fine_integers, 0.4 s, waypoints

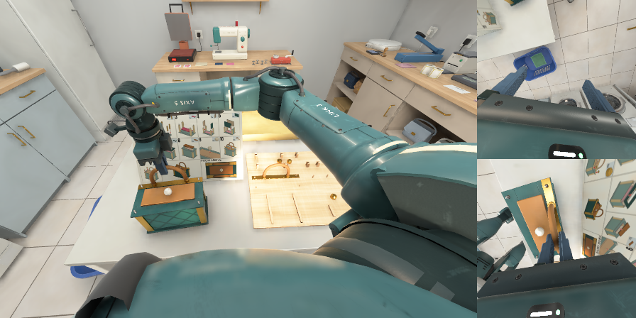R 491 -10 203, -1 0 -100, 94 -34 -1, 11. L 475 377 426, 0 0 -100, -61 79 0, 110. Base. Head -29 46. Camera 100 -39 580, 61 -34 -72, -49 -87 0
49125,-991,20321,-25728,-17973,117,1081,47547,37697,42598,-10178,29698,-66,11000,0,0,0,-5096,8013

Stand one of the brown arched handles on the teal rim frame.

49137,-966,20318,-25730,-17973,113,2580,47567,37698,42580,-10178,29698,-65,11000,0,0,0,-5078,8010
